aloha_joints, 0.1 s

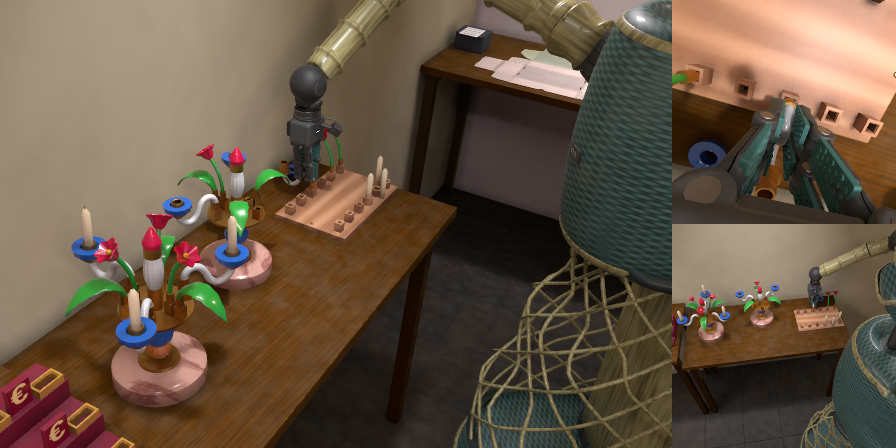R joints 115 43 40 102 -74 -56 -107, 732 -293 60, -4 2 -100, 47 88 0, 11. Torso joints 663. Base. Camera 726 1263 885, -4 -85 -53, -100 0 8
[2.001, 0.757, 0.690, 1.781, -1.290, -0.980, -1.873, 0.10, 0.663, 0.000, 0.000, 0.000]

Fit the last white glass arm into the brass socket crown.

[2.032, 0.769, 0.699, 1.792, -1.275, -1.010, -1.862, 0.00, 0.664, 0.000, 0.000, 0.000]
